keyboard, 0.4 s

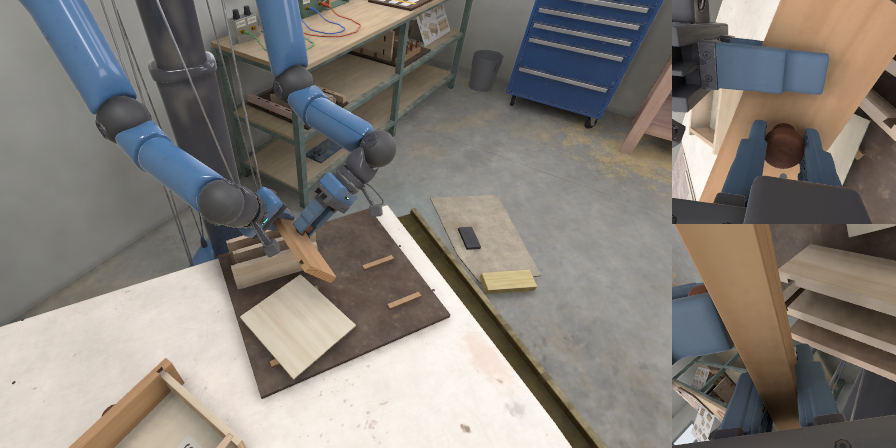R -119 596 620, 34 74 58, -69 61 -39, 22. L -66 583 584, -68 62 -39, 40 76 52, 30. Base. Camera 1511, 0 70 71, 100 0 0

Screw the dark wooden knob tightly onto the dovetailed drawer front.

R> x22 L> f1 z13
